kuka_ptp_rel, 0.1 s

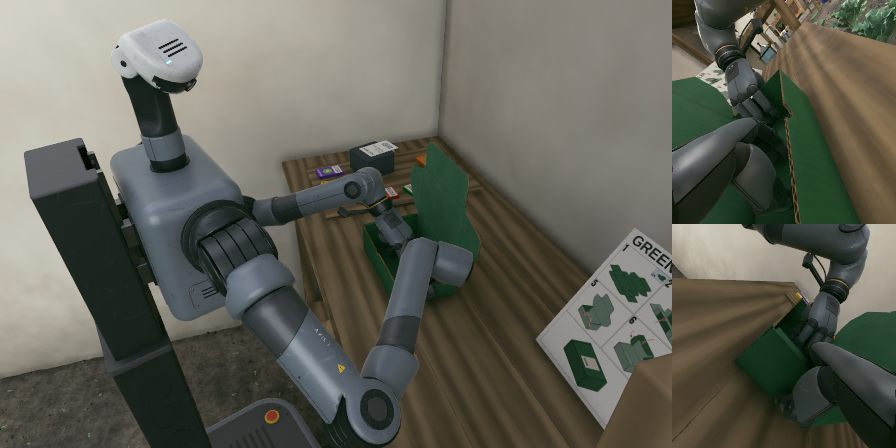R joints 8 55 -20 121 73 -61 -42, 497 -192 846, 19 2 -98, 26 96 7, 4, tips 17 40 121, 25 61 124, 6 61 124, -14 61 121. L joints 27 13 -34 102 48 -77 -45, 524 -54 841, 19 -5 -98, 2 100 -5, 42, tips 15 -16 123, 26 -75 125, 6 -74 124, -15 -75 121. Torso joints 636. Base. Camera -71 -776 1613, 41 71 -57, 84 -53 -6

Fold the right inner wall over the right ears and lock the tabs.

R: PTP_REL {A1 -0.57, A2 -0.03, A3 0.67, A4 -0.25, A5 1.16, A6 0.46, A7 -1.06}
R: GRIP(0.0)
R: SET_thumb({thumb_x 1.1, thumb_y 2.8, thumb_z -1.9})
R: SET_index({index_x 0.0, index_y -2.0, index_z -1.0})
R: SET_middle({middle_x 0.0, middle_y -1.0, middle_z -1.0})
L: GRIP(25.4)
L: SET_thumb({thumb_x 0.4, thumb_y -1.4, thumb_z 0.4})
